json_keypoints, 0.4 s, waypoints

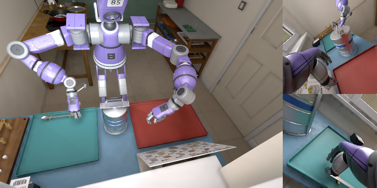R 369 -250 38, 0 0 -100, 100 1 0, 22, tips 15 28 124, 24 65 126, 6 65 125, -10 41 67. L 592 194 206, 0 0 -100, -6 100 0, 54, tips 15 -12 124, 24 -81 125, 6 -81 126, -10 -40 66. Base. Camera 990 -51 879, -65 22 -73, 22 97 10
{"right": {"points": [368.8, -250.4, 157.5, 347.9, -250.3, 37.5, 389.8, -249.8, 37.5], "thumb": [15.1, 28.3, 124.2], "index": [23.6, 65.4, 125.7], "middle": [6.1, 65.2, 125.1], "ring": [-10.0, 40.6, 66.5]}, "left": {"points": [592.1, 193.5, 326.2, 590.0, 230.4, 206.3, 594.2, 156.7, 206.2], "thumb": [14.8, -12.3, 124.2], "index": [23.9, -81.1, 125.2], "middle": [6.2, -81.3, 125.6], "ring": [-9.9, -40.4, 66.0]}, "base": [0.0, 0.0, 0.000]}

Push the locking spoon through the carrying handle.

{"right": {"points": [368.1, -267.6, 143.0, 347.3, -267.5, 23.0, 388.9, -267.0, 23.0], "thumb": [14.7, 28.8, 124.3], "index": [23.8, 64.9, 125.8], "ring": [-10.0, 40.6, 66.6]}, "left": {"points": [592.1, 193.5, 326.6, 590.0, 230.5, 206.6, 594.2, 156.6, 206.6], "thumb": [14.4, -12.1, 124.2], "index": [23.9, -81.3, 125.2], "middle": [6.2, -81.6, 125.6], "ring": [-9.9, -40.4, 66.1]}}
